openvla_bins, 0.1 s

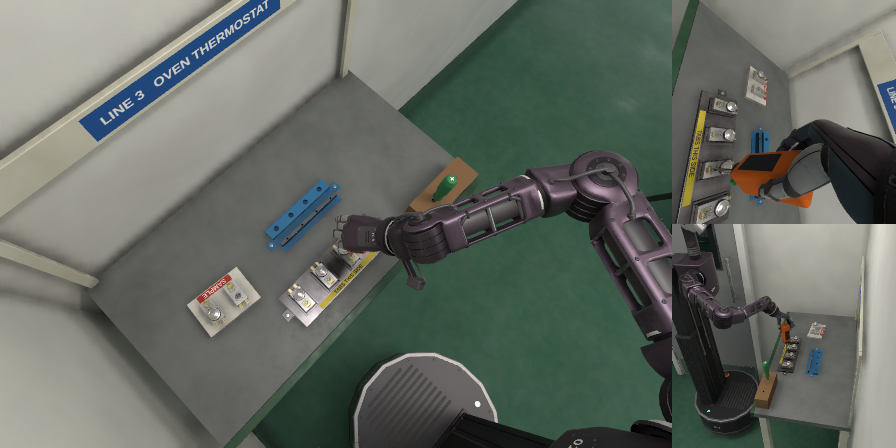R 43 28 820, 1 -5 100, -100 1 1, 36, tips 17 12 107, 20 61 105, 2 60 104, -12 59 104, -24 79 90. Base. Camera 1824, 6 -32 -95

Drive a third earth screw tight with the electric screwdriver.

128 128 129 128 128 128 65 128 128 128 128 128 128 128 128 128 128 128 128 128 128 128 128 128 128
